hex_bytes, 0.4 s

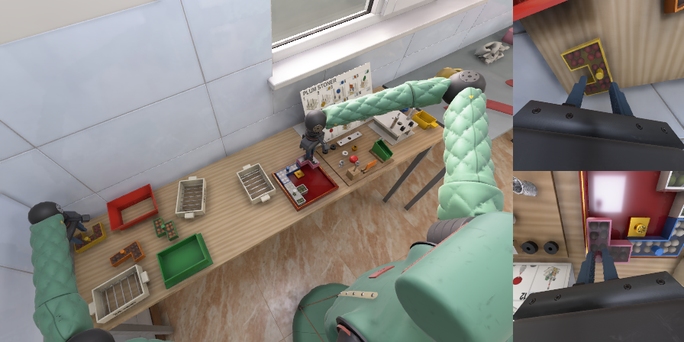R 184 876 695, 0 100 0, -74 0 -67, 15. L -795 878 327, -14 99 0, 2 0 -100, 42. Base. Camera 958, -6 82 57, 100 8 0

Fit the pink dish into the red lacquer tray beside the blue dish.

7FE80D874800800800FEE8008008008008008009EC800800800
